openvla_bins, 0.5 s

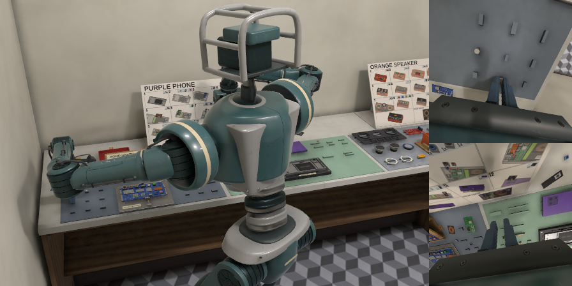R 52 -96 1829, -2 88 48, 96 -12 25, 15. L -491 192 1585, 0 88 48, 27 47 -84, 7. Base. Camera 953, 1 -88 -48

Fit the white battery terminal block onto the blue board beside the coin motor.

128 128 128 128 128 128 34 135 110 120 128 128 128 0 128 128 128
